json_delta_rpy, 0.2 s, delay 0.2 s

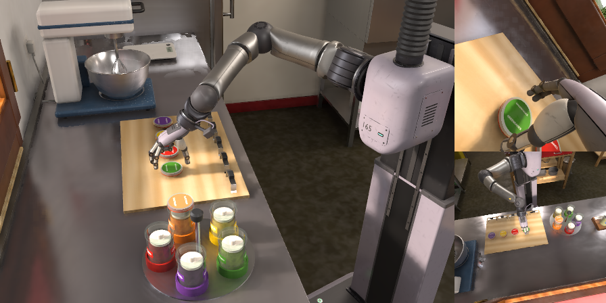R 526 -323 912, 0 0 -100, 94 -34 0, 73, tips 13 -4 105, 20 81 105, 5 82 105, -8 34 56. Base. Camera 964 690 1658, -44 -72 -55, -85 52 0

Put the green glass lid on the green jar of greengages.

{}
